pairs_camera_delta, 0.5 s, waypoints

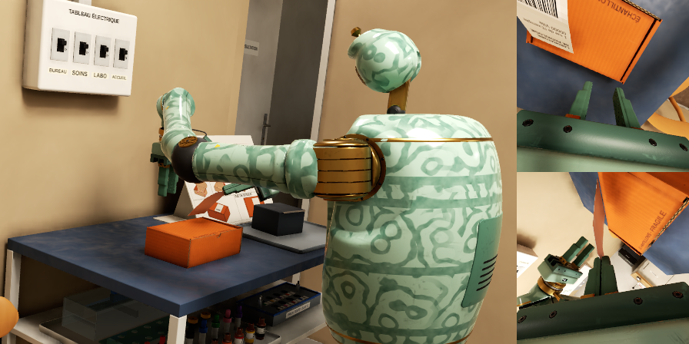R -77 45 1543, -90 32 -30, 38 90 -19, 0. L -226 44 1499, -13 97 20, -39 13 -91, 34. Base. Camera 1317, 12 -98 -14

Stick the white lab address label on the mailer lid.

R: position x=-25 y=+5 z=-22 rotation rx=+0.4 ry=-1.0 rz=+0.2 | L: position x=+18 y=-3 z=+32 rotation rx=-4.2 ry=+9.6 rz=+3.0 | base forward=+0 left=+0 turn_left=+0.0
